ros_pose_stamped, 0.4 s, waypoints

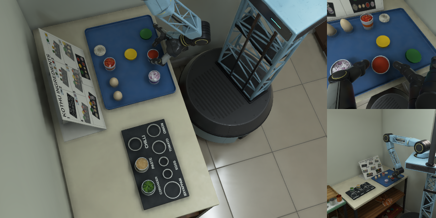R 451 -191 63, 51 -44 -74, -66 -75 0, 64, tips 0 -45 175, 30 126 155, 0 43 178, -30 126 156. Camera 1029 518 1702, -25 -26 -93, -81 59 6
pose: {position: {x: 0.4512, y: -0.1914, z: 0.0635}, orientation: {x: 0.873, y: -0.329, z: 0.338, w: 0.127}}
gripper: {position: 0.0643}
thumb: {thumb_x: 0.0000, thumb_y: -0.0450, thumb_z: 0.1755}
index: {index_x: 0.0303, index_y: 0.1262, index_z: 0.1554}
middle: {middle_x: 0.0000, middle_y: 0.0426, middle_z: 0.1783}
ring: {ring_x: -0.0303, ring_y: 0.1258, ring_z: 0.1559}

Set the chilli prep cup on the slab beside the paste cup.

pose: {position: {x: 0.4534, y: -0.1932, z: 0.0441}, orientation: {x: 0.873, y: -0.328, z: 0.338, w: 0.127}}
gripper: {position: 0.0647}
thumb: {thumb_x: 0.0000, thumb_y: -0.0453, thumb_z: 0.1755}
index: {index_x: 0.0303, index_y: 0.1259, index_z: 0.1557}
middle: {middle_x: 0.0000, middle_y: 0.0428, middle_z: 0.1783}
ring: {ring_x: -0.0303, ring_y: 0.1279, ring_z: 0.1538}
